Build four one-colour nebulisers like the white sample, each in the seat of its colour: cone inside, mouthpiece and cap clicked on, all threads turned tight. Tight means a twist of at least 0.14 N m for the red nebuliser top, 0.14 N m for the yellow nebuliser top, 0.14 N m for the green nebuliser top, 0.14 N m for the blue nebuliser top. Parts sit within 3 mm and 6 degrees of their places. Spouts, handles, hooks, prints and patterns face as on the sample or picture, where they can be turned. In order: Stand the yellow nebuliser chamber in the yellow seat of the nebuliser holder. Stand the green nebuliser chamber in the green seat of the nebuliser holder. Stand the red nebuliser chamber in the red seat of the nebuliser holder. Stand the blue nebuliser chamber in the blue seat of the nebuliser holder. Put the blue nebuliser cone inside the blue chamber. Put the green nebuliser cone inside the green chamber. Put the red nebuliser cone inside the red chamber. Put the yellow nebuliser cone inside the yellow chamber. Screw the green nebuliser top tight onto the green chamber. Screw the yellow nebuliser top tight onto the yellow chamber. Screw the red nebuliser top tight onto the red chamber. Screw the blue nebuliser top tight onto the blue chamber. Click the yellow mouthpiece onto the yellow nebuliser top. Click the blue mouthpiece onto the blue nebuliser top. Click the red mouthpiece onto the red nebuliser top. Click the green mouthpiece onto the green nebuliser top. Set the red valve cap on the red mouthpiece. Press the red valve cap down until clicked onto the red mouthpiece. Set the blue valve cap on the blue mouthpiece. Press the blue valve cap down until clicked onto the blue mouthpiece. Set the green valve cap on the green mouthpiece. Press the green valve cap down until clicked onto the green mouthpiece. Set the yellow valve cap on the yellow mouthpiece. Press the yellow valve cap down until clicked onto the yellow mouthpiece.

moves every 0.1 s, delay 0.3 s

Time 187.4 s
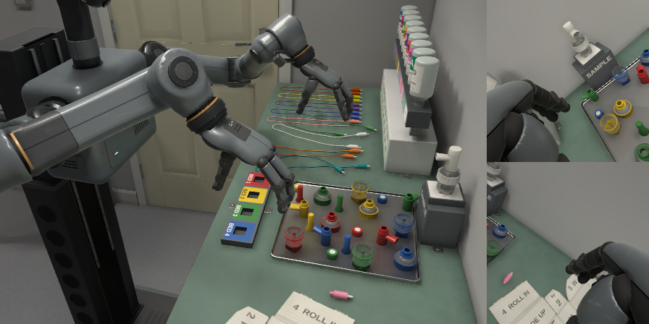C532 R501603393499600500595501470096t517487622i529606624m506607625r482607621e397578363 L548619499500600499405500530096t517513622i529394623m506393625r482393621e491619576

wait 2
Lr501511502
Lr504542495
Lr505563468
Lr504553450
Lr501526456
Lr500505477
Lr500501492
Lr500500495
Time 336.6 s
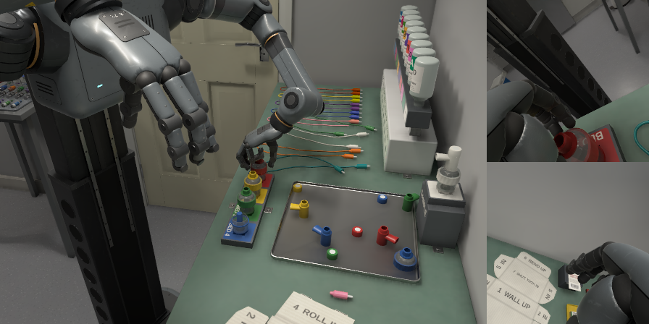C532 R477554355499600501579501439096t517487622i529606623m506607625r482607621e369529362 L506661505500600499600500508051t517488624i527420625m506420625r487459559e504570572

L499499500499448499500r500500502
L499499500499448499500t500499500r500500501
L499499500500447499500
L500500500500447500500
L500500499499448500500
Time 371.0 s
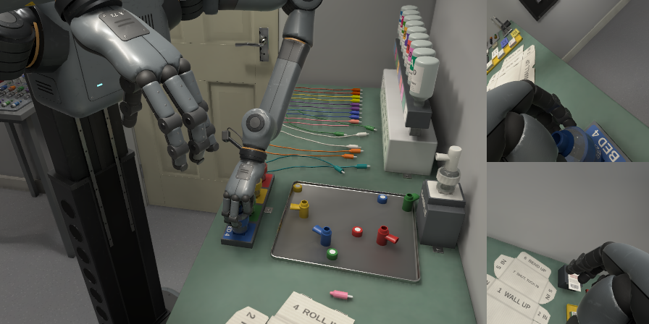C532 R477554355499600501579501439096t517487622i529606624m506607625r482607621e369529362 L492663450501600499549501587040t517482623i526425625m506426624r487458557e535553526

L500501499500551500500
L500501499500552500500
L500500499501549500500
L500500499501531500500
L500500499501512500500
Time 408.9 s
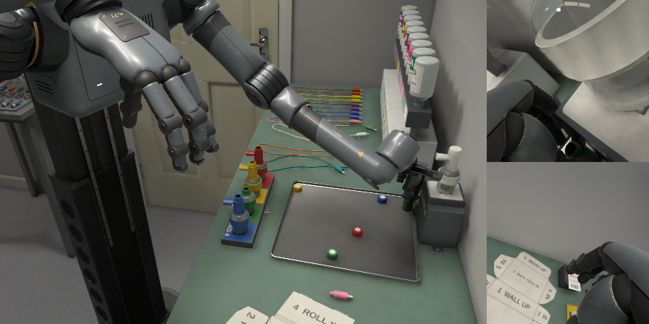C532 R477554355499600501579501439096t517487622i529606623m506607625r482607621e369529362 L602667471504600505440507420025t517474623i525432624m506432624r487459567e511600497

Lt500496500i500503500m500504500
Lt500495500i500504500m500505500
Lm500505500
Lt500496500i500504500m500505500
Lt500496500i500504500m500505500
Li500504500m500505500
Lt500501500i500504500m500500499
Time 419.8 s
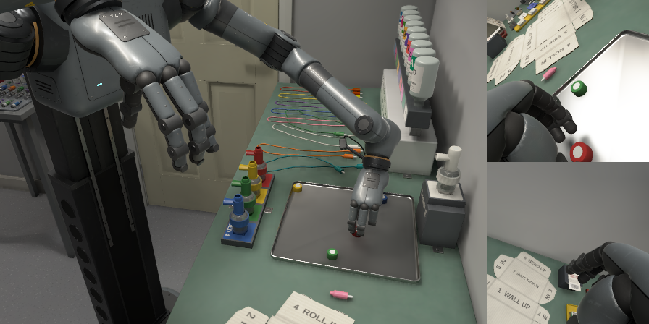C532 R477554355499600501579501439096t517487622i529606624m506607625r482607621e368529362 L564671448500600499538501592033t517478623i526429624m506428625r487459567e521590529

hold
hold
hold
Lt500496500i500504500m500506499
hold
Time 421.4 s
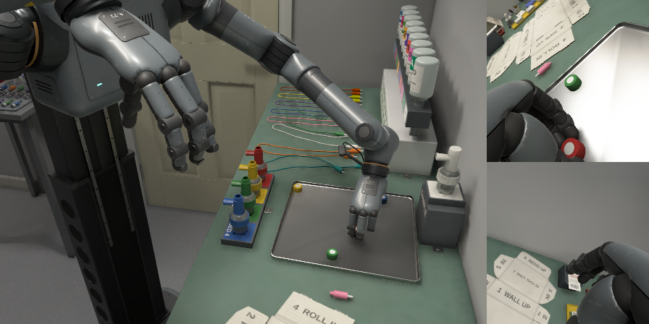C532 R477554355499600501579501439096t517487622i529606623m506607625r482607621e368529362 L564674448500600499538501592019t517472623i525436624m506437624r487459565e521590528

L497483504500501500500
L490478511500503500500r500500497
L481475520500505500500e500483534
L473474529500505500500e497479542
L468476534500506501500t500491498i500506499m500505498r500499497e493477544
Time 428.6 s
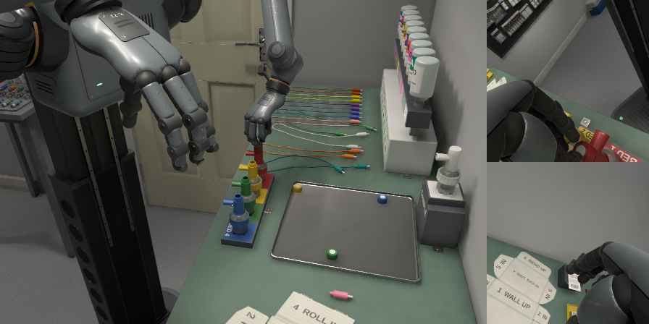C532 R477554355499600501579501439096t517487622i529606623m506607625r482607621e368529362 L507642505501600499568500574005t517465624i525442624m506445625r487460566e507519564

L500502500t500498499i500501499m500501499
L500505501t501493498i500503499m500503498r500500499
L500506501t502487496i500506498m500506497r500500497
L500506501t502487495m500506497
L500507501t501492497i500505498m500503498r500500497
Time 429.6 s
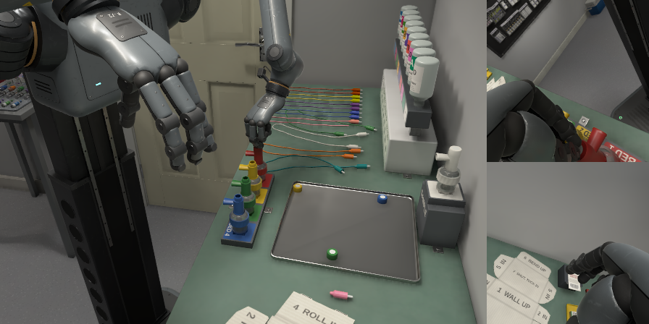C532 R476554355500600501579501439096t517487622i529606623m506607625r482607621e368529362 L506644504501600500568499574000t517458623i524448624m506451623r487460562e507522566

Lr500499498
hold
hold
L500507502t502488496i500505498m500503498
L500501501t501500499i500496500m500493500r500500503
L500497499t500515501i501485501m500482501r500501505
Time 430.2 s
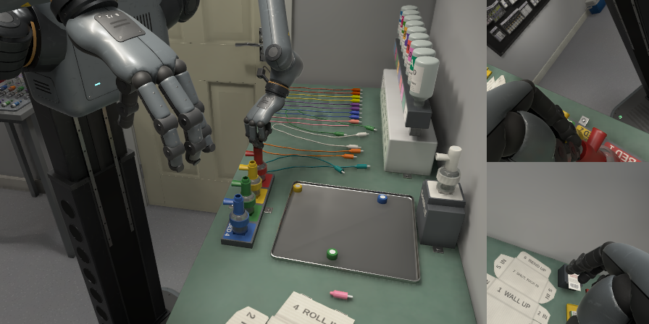C532 R476554355500600501579501439096t517487622i529606623m506607625r482607621e368529362 L506644504501600500567499574000t517458623i524448624m506451624r487459558e507522566

L501493499t500521501i502482501m500479501r500500507
L507490497500496500500i501485500r500500506
L516491494500492500500m500492500r500500504
L529497490500487500500
L541505487500483500500
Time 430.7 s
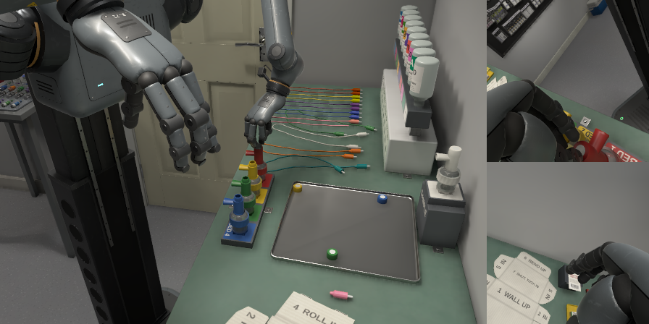C532 R477554355499600501579501439096t517487622i529606623m506607625r482607621e369529362 L507642504500600499566500575022t517472624i525433625m506433624r487459564e507519563

L548512485499481500500
L551515484499479500500
L551517483500479500500
L550518482500479499500
L549519482500478499500
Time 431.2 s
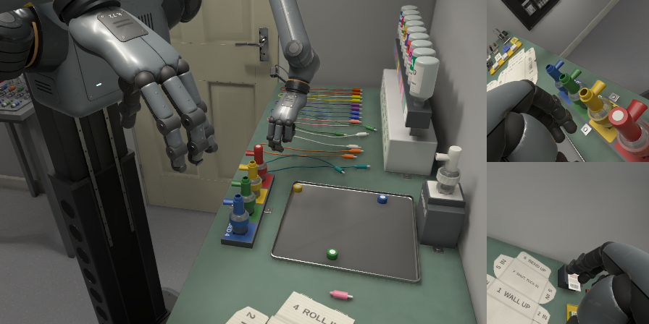C532 R477554355499600501579501439096t517487622i529606623m506607625r482607621e368529362 L527643498500600499542501591033t517478624i526428624m506428624r487459567e507533570

L550519482500478499500
L550520482500479498500
L550521483500479498500
L550522483500479499500
L548522483500479499500
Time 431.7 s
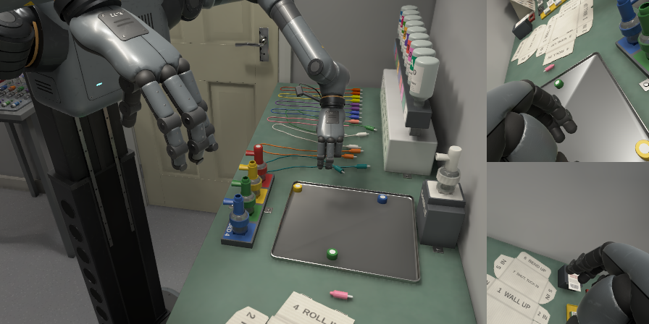C532 R477554355500600501579501439096t517487622i529606624m506607625r482607621e368529362 L555653490499600499502501600033t517478624i526428624m506428624r487459567e510559570

L544521484500480498500
L539519486500483498500
L531516490500487498500
L521512493500490499500
L511506497
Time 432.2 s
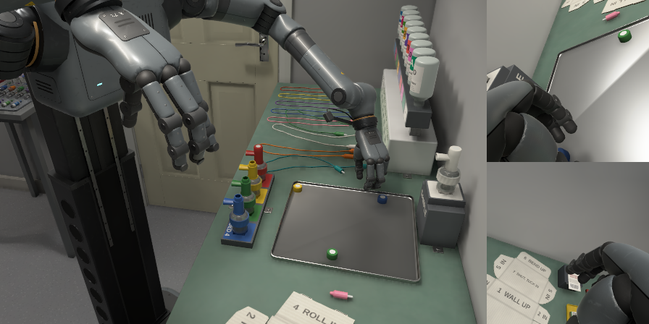C532 R477554355499600501579501439096t517487622i529606624m506607625r482607621e368529362 L580665482499600499464501593033t517478624i526428624m506428624r487459567e516576556

hold
L500500501500500499500
hold
L500501500
L500507500
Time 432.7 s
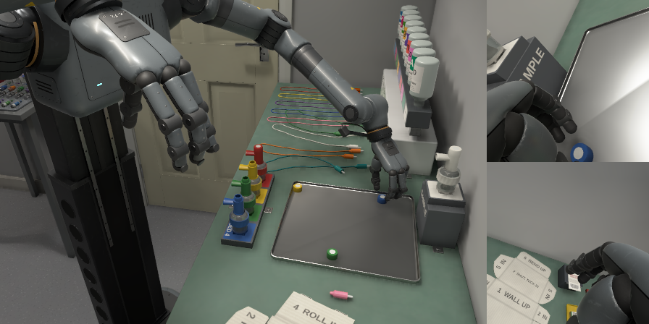C532 R477554355499600501579501439096t517487622i529606623m506607625r482607621e368529362 L588669480500600499454501589033t517478624i526428624m506428624r487459567e517580552

L500513500
L500512500
L500508500
hold
hold
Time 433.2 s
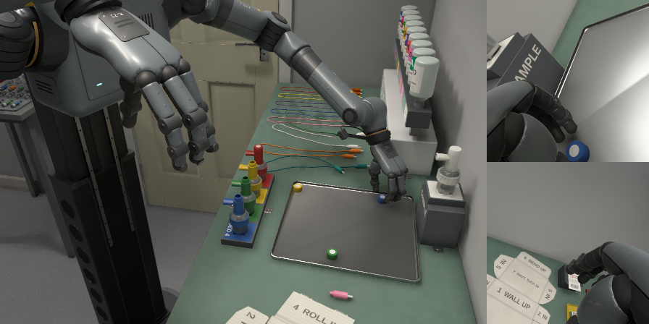C532 R477554355499600501579501439096t517487622i529606623m506607625r482607621e368529362 L588672480500600499454501589033t517478624i526428624m506428624r487459567e517582551

hold
L500500500
Lt500496500i500502500m500502500
Lt500493500i500504500m500505500
hold
Lt500495500i500504500m500505500
Lt500495500i500504500m500505500
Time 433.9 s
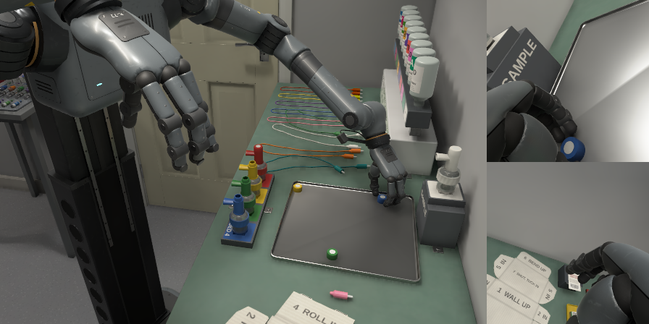C532 R477554355499600501579501439096t517487622i529606623m506607625r482607621e368529362 L588675480500600499454501589030t517476624i526429624m506429624r487459567e516583550

Li500504500m500505500
Lt500499500i500499500m500501500
Lt501494498i500501499m500502499r500500499
Lt501489497i500504499m500504498r500500497
Lt501486496i499506499m500506498
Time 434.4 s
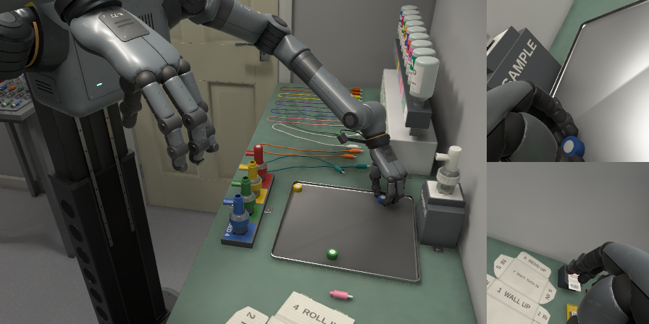C532 R477554355499600501579501439096t517487622i529606623m506607625r482607621e368529362 L588674480500600499454501589020t517471624i525434625m506435625r487459567e516583550

Lm500506497r500500497
L500498500i499507498m500507497r500500497
L498494500
L493487499500503499500r500500497
L485481496500507499500
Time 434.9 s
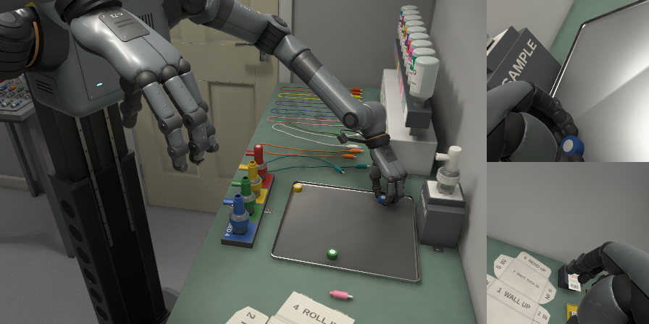C532 R477554355499600501579501439096t517487622i529606623m506607625r482607621e368529362 L588675480500600499454501589018t517469623i525434625m506435625r487459564e517583550

L470478492500511500500r500500497e500480517
L456477488500515501500
L446477486501517501500
L442476484500518500500t502487496r500499498
L440477484500518500500
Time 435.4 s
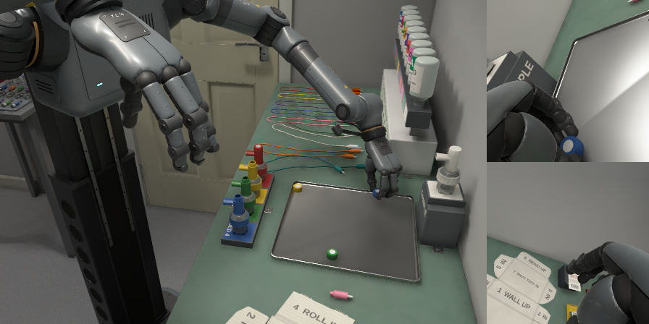C532 R477554355499600501579501439096t517487622i529606623m506607625r482607621e369529362 L582667477502600499462502593017t516469624i525435624m506435624r487459559e516577555

L440479484500518501500
L439480483500518501500r500498499
L439480483500518501500
L439481483500519501500
L439482483500519501500
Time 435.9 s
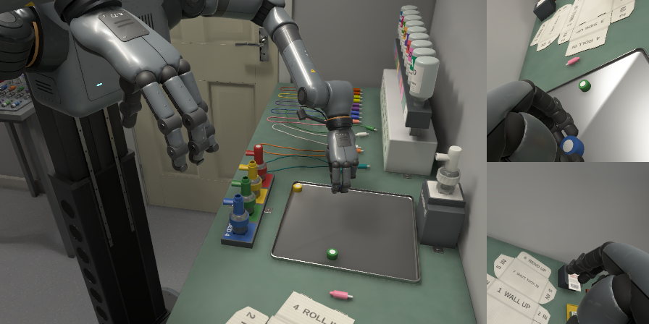C532 R477554355499600501579501439096t517487622i529606623m506607625r482607621e369529362 L547653467502600499498501600017t517469623i525434624m506435624r487458557e513565565

L438483483500518501500
L438485483500518501500
L443489484500517501500
L450494486500515500500
L462501490500511500500
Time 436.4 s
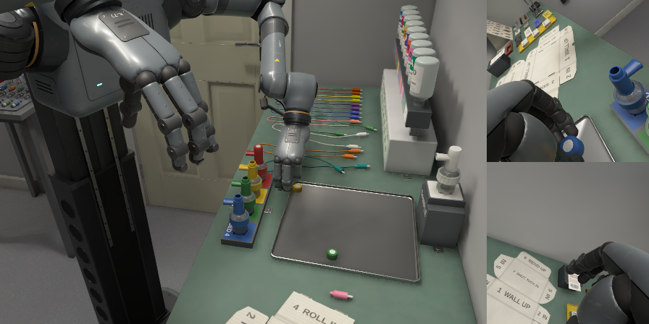C532 R477554355499600501579501439096t517487622i529606623m506607625r482607621e369529362 L514643457501600499533500595017t517469623i525434624m506435624r486457556e514567563

L475507493500508501500
L488506497
hold
hold
hold
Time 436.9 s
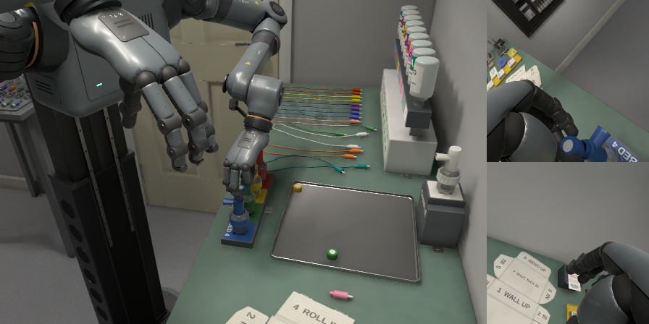C532 R477554355499600501579501439096t517487622i529606623m506607625r482607621e369529362 L493643450501600499553500585017t517469623i525434624m506435624r486457556e515577557

L500501501499500500500
L501503502498500501500
L501504502
L500505501
L500506500
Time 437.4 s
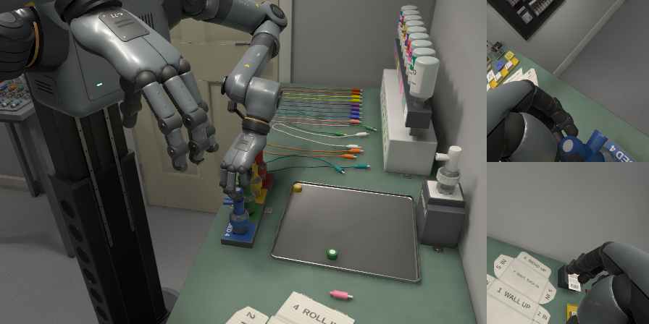C532 R477554355499600501579501439096t517487622i529606623m506607625r482607621e369529362 L493643451501600498553501585017t517469623i525434624m506435624r486457556e514577558

L500506500
L500505500
L500503500
hold
hold
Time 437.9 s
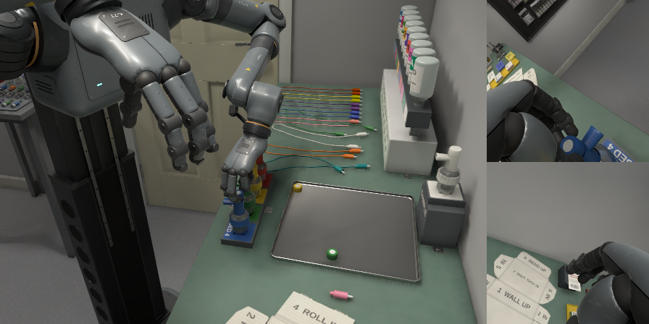C532 R477554355499600501579501439096t517487622i529606623m506607625r482607621e369529362 L493646451500600498553502585017t517469623i525434624m506435624r486457556e514578558

Lt501493498i500503499m500504499
Lt500499500i500501500m500501500
Lt500501500i500499500m500499500
Lt500501500i500498500m500498500
Lt500502500i500498500m500498500
Lt500502500i500497500m500497500
L500499500t500506500i500495500m500495500r500502503
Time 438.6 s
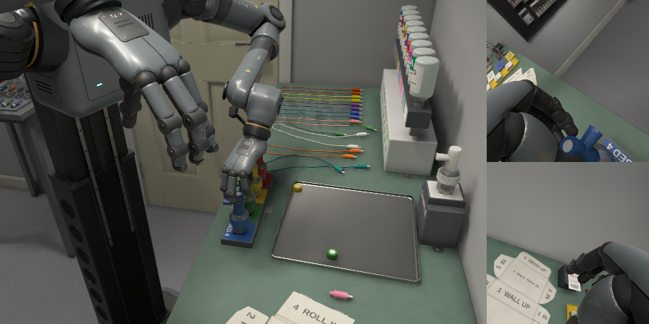C532 R477554355499600501579501439096t517487622i529606624m506607625r482607621e369529362 L493647451500600497553502585021t516471624i525433624m506434624r486457556e514578558

Li500497500m500496500r500503506
Li500499500m500498500r500502507
L500500500r500501506
Lr500500505
L500499500
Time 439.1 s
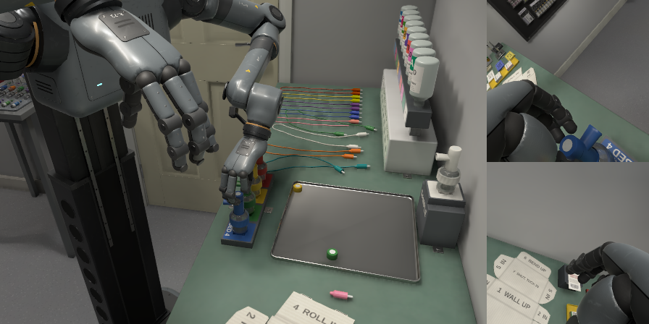C532 R477554355499600501579501439096t517487622i529606623m506607625r482607621e369529362 L493647451500600498553502585031t516476624i526429624m506429624r487459560e514578558

L500496500r500500502
L500491500
L500490500
L500492500
L500494499
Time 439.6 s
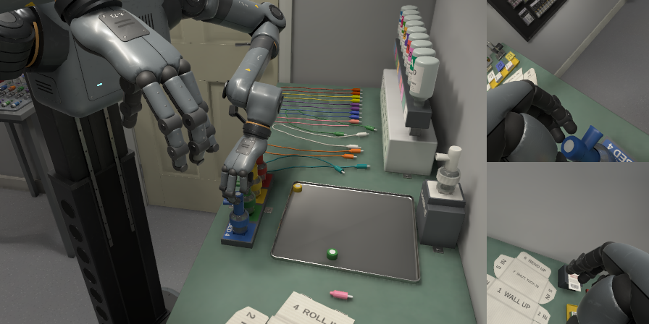C532 R477554355499600501579501439096t517487622i529606623m506607625r482607621e369529362 L493645451500600497553502585031t516477624i526429624m506429625r487460566e514577558

L500496497501500499500
L501498497
L501499498501501500500
hold
L499500500500500500500
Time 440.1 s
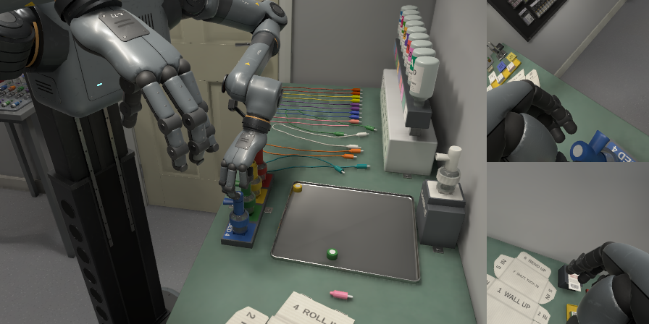C532 R477554355499600501579501439096t517487622i529606623m506607625r482607621e369529362 L493642450501600498553501585031t516477624i526429624m506429625r487460566e515576557

hold
hold
L500500500t501495500i500504500m500505500
hold
Lm500505500
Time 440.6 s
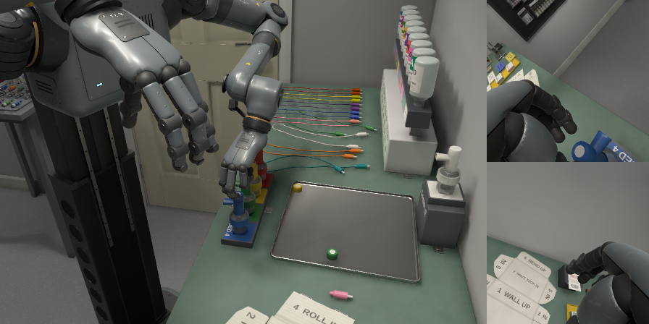C532 R477554355499600501579501439096t517487622i529606623m506607625r482607621e369529362 L493642450501600499553501585031t516477624i526429624m506429625r487460566e515576557

Lt500496500i500504500m500505500
Lt500497500m500505500
Lt500496500i500504500m500505500
Lt500496500i500504500m500505500
Lt500496500i500504500m500505500
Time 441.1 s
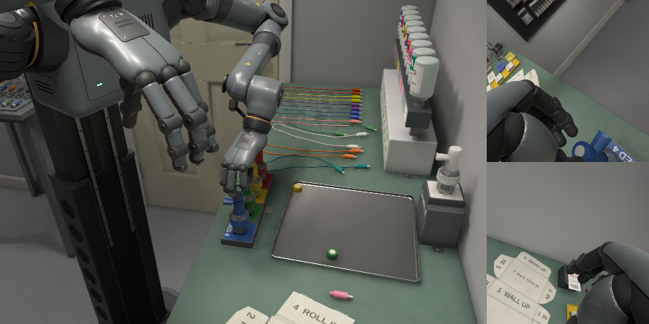C532 R477554355499600501579501439096t517487622i529606623m506607625r482607621e369529362 L493642450501600499553501585018t517471624i525435624m506437625r487460566e515576557

Lt500496500i500504500m500505500
Lt500496500i500504500m500505500
Lt500496500i500504500m500505500
Lt500496500i500504500m500505500
Lt500496500i500504500
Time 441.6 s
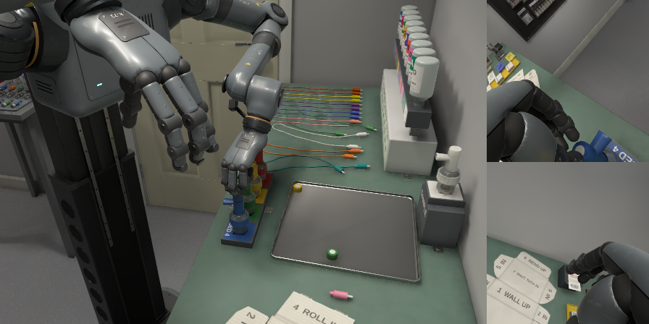C532 R477554355499600501579501439096t517487622i529606624m506607625r482607621e369529362 L493642450501600499553501585007t517466624i525440624m506443625r487460566e515576557

Lt500495500i500504500
L500501500i500505500
L500504500t500497499i500501500m500502499
L499507500t501491497i500504499m500504498r500500498
L499507500t501490497i500505498m500505498r500500497
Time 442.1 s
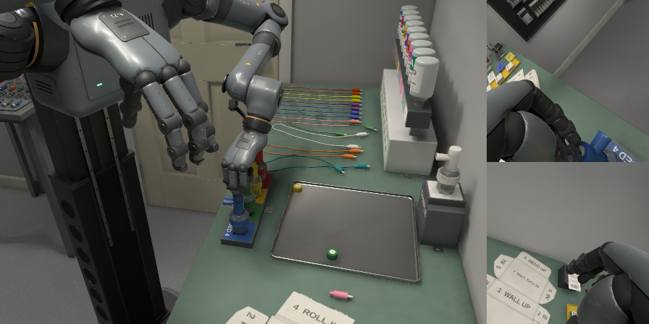C532 R477554355499600501579501439096t517487622i529606623m506607625r482607621e369529362 L493642450501600499553501585000t517460624i524446625m506449625r487460566e515576557

L500508501t501487495i499506497m500506497
L501511501t502486494i499507497m500506496r500500497
L501512502r500500497
L501513502
L501514502r500500497
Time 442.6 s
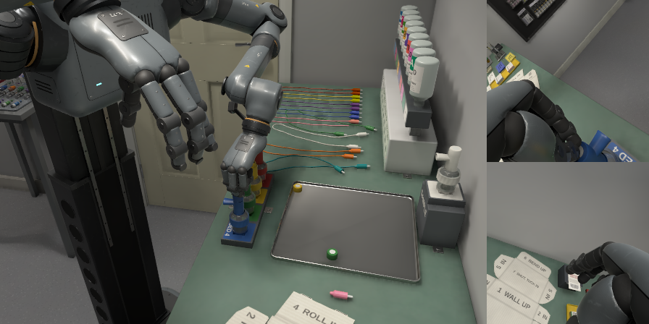C532 R476554355500600501579501439096t517487622i529606623m506607625r482607621e369529362 L493643449501600498553501585000t517457623i524447624m506450624r487460564e515577557

hold
L501515502r500499497
hold
hold
L501508501t502486495r500499499
L500501500t502493497i500501499m500499499r500500501
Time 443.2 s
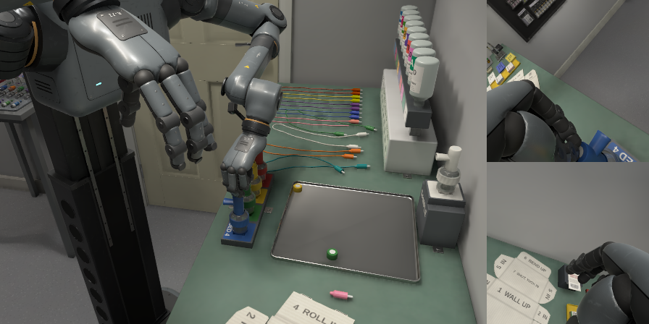C532 R476554355500600500579501439096t517487622i529606623m506607625r482607621e369529362 L493643449501600498553501585000t516457623i524448624m506451623r487459558e515578556

L500497500t501508500i501490500m500488501r500501505
L502493499500499500500t500520501i502482500m500479501r500502507
L510493496500493500500t500521502i502483501m500480502r500502507
L521496492500486500500m500488501r500500505
L534502486500480500500
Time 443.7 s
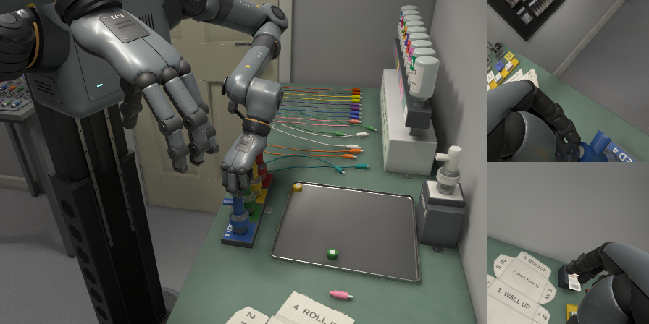C532 R477555355499600501579501439096t517487622i529606623m506607625r482607621e369529362 L493642449500600499553501585006t517463623i525439624m506440624r487460562e515577556

L543509482500476500500i500499500
L546513481500474500500
L545515482500474499500
L543518482499474499500
L542520482499474499500
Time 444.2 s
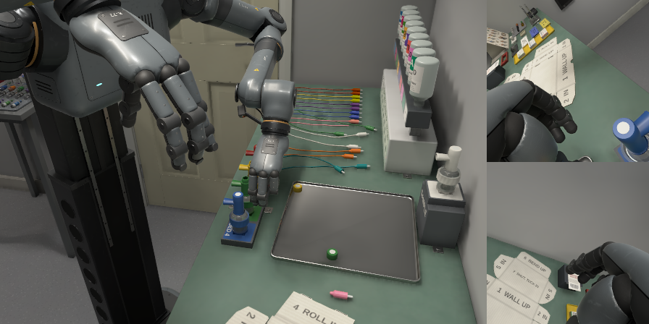C532 R477554355499600501579501439096t517487622i529606623m506607625r482607621e368529362 L512644442500600500517500599033t517478624i526428625m506429625r487460567e514583554

L542522483500474499500
L540525484500474499500
L537530484500473499500
L533533486500474499500
L522531491500479499500
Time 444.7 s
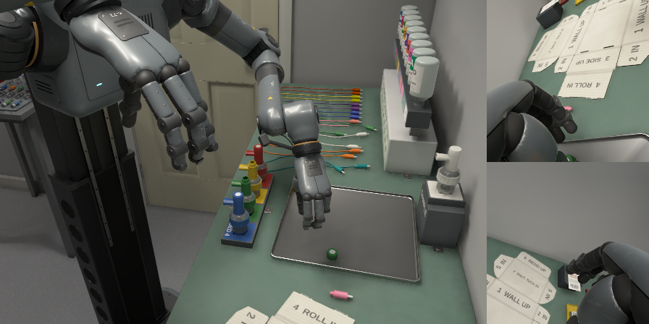C532 R477554355499600501579501439096t517487622i529606623m506607625r482607621e369529362 L535655434500600500469500595033t517478624i526428625m506429625r487460567e508597544

L510524495499485499500
L503514498499492499500
hold
hold
hold
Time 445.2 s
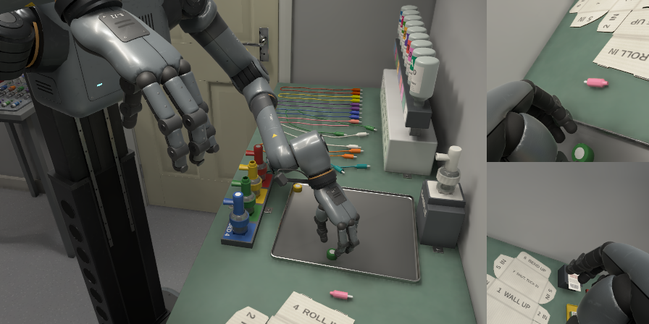C532 R477554355499600501579501439096t517487622i529606624m506607625r482607621e369529362 L546669430500600499439500579033t517478624i526428625m506429625r487460567e500608534

L500507500
L500513499
L499513500
L500508500
hold
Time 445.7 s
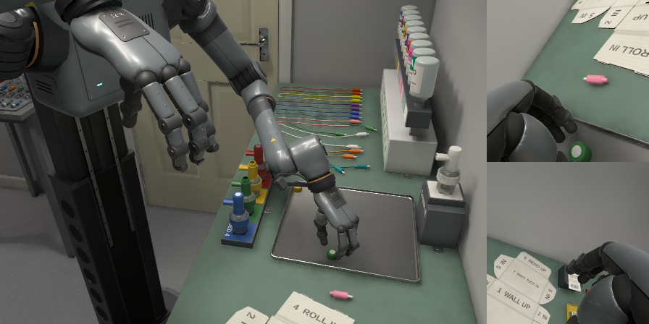C532 R477554355499600501579501439096t517487622i529606623m506607625r482607621e369529362 L546671430500600499439501579033t517478624i526428625m506429625r487460567e500609533

hold
hold
Lt500493500i499506500m500506500
hold
Lt500493500i499506500m500506500
Lt500494500i499506500m500506500
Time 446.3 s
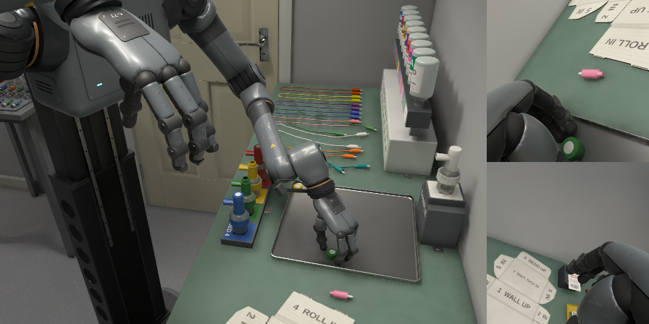C532 R477554355499600501579501439096t517487622i529606623m506607625r482607621e369529362 L546674430500600499439501579033t517478624i526428625m506429625r487460567e499610532

Lt500499500i499506500m500506500
Lt500497499i500502499m500502499
Lt501491497i500503498m500502498r500500498
Lt501484495i500504498m500504497r500500497
L500499500i500506498
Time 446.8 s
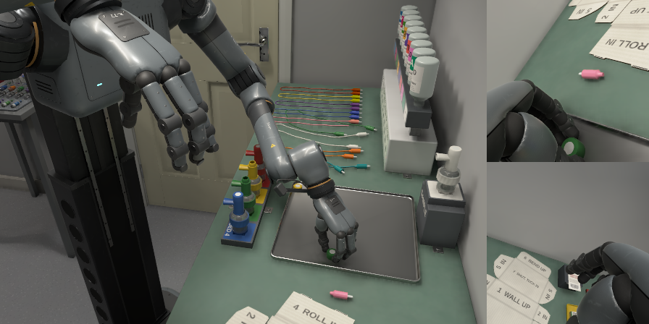C532 R477554355499600501579501439096t517487622i529606623m506607625r482607621e369529362 L546674430500600499439501579019t517473624i525437625m506437625r487460567e499610532

L500497500i499507498m500506497r500500497
L497490502500505500500r500500497
L492481507500513500500m500507498
L484474515501522500500r500500497
L474470523500529500500
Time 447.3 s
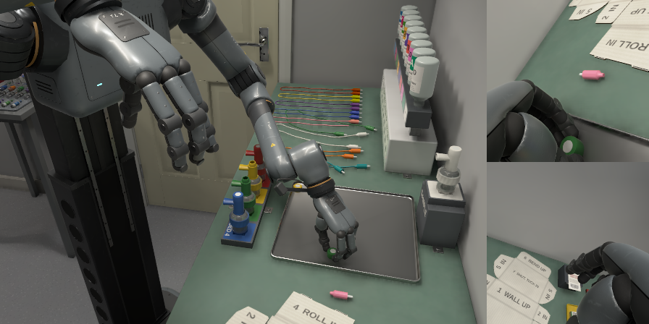C532 R477554355499600501579501439096t517487622i529606623m506607625r482607621e369529362 L546673430500600499439501580017t517469623i525435625m506436624r487459563e499609532

L466470529500533500500
L463472532500534501500r500499497
L462473532501534501500
L462473532501534501500
L462475533501534501500
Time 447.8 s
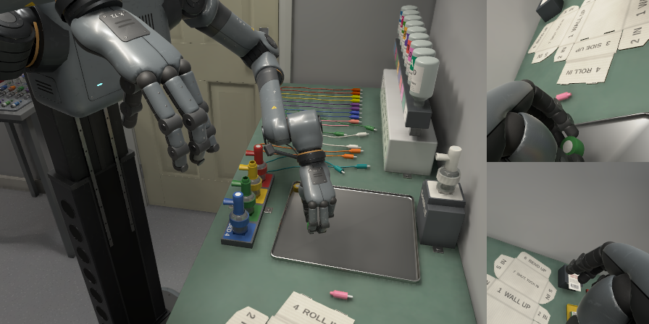C532 R477554355499600501579501439096t517487622i529606623m506607625r482607621e369529362 L533659440502600499484501599017t517470623i525435624m506436625r487459560e508595548

L462477534500534501500r500499499
L461479534500535501500
L460482535501535501500
L465490530501530501500
L474501522501524501500
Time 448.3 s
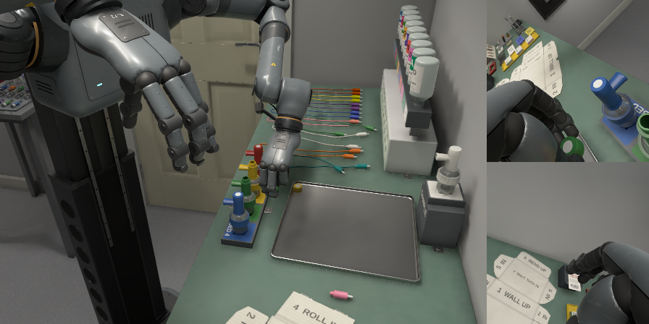C532 R477554355499600501579501439096t517487622i529606623m506607625r482607621e369529362 L509644459502600498552501586017t517470623i525435624m506436625r486458557e517563562

L485506513501516501500
L494504505
hold
hold
hold
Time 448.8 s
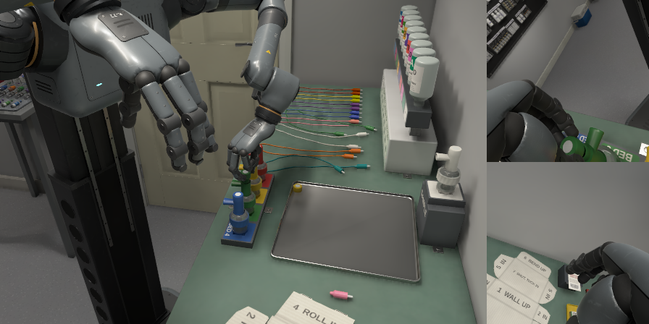C532 R477554355499600501579501439096t517487622i529606623m506607625r482607621e369529362 L497643469501600499579500561017t517470623i525435624m506436625r486458556e517559563

L500500501499500500500
L501502502497500500500
L501505502497500500500
L500506501
L500505500
L500505500
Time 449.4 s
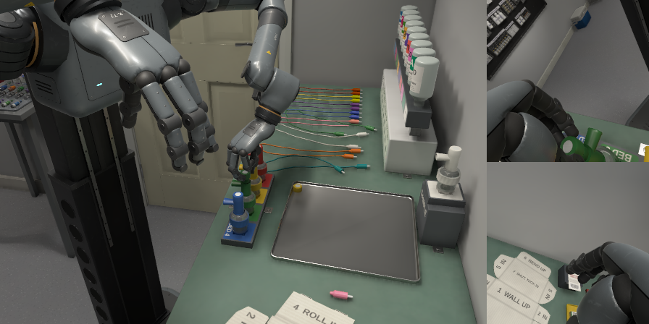C532 R477554355499600501579501439096t517487622i529606623m506607625r482607621e369529362 L497644469501600497579501561017t517470623i525435624m506436625r486458556e516558563

L499506500t502488497m500507497
hold
L500500500
hold
hold
